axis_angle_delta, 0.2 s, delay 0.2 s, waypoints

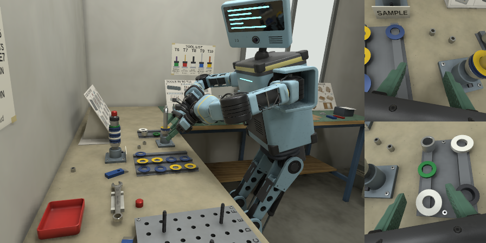R 515 -175 64, 66 26 -70, 36 -93 0, 69. L 530 80 85, 69 -16 -71, -23 -97 0, 64. Base. Camera 619 1209 463, -13 -96 -26, -99 12 4

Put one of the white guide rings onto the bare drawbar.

right position: 0.0 0.0 0.0; rotation: -0.44 0.64 0.63 0.3
left position: 11.8 5.5 -2.1; rotation: -0.91 0.20 0.37 0.4
base: 0.1 0.0 0.0
